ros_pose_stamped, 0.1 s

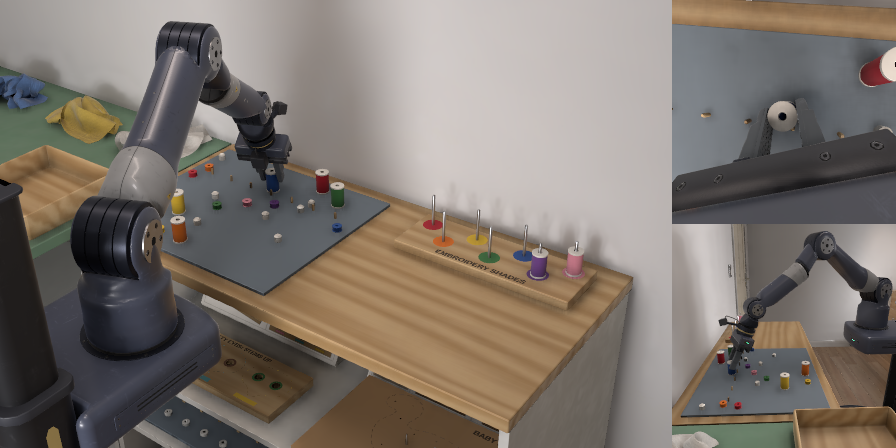R 693 246 48, 40 15 -90, 37 -93 1, 29. Base. Camera -700 -991 1009, 69 52 -51, 59 -80 -3
pose: {position: {x: 0.6932, y: 0.2458, z: 0.0484}, orientation: {x: -0.958, y: -0.185, z: -0.215, w: 0.038}}
gripper: {position: 0.0286}
base: {forward: 0.0000, left: 0.0000, turn_left: 0.000}

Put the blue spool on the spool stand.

pose: {position: {x: 0.6932, y: 0.2453, z: 0.0521}, orientation: {x: -0.958, y: -0.185, z: -0.215, w: 0.038}}
gripper: {position: 0.0237}
base: {forward: 0.0001, left: -0.0001, turn_left: 0.000}
